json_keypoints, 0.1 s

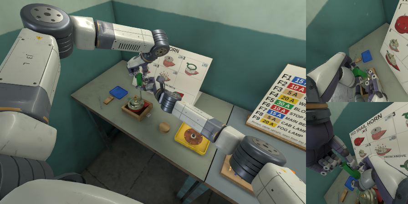R 605 316 164, -3 95 -31, 100 3 0, 23, tips 15 20 124, 15 73 125, 6 43 74, -10 41 66, -22 39 59. L 607 323 206, 0 1 -100, -2 -100 -1, 12, tips 15 -25 124, 15 -61 126, 7 -44 65, -10 -41 57, -22 -41 52. Base. Head 24 48. Camera 122 32 645, 61 27 -74, 41 -91 0
{"right": {"points": [608.3, 202.2, 201.1, 583.4, 315.7, 164.1, 626.0, 317.0, 164.1], "thumb": [14.7, 20.5, 124.2], "index": [14.9, 72.8, 125.1], "middle": [6.5, 43.3, 73.8], "ring": [-9.6, 40.6, 66.4], "little": [-21.7, 39.5, 59.3]}, "left": {"points": [607.2, 322.8, 326.0, 606.5, 307.4, 205.9, 607.2, 339.6, 206.1], "thumb": [15.2, -25.5, 124.4], "index": [15.4, -61.2, 125.6], "middle": [6.9, -44.1, 64.5], "ring": [-9.7, -41.4, 57.0], "little": [-21.7, -41.3, 52.1]}, "base": [0.0, 0.0, 0.000], "head": [0.420, 0.838]}

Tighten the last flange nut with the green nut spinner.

{"right": {"points": [608.3, 202.2, 201.2, 583.4, 315.7, 164.1, 626.1, 317.0, 164.1], "thumb": [14.8, 20.3, 124.3], "index": [14.8, 73.2, 125.1], "middle": [6.4, 43.4, 74.1], "ring": [-9.6, 40.6, 66.5], "little": [-21.5, 39.5, 59.4]}, "left": {"points": [608.2, 322.3, 326.0, 603.6, 314.1, 205.9, 612.8, 331.9, 206.0], "thumb": [16.1, -40.2, 120.5], "index": [17.4, -47.2, 120.5], "middle": [6.8, -45.1, 63.3], "ring": [-10.7, -42.4, 56.0], "little": [-21.6, -42.1, 50.8]}, "head": [0.418, 0.837]}
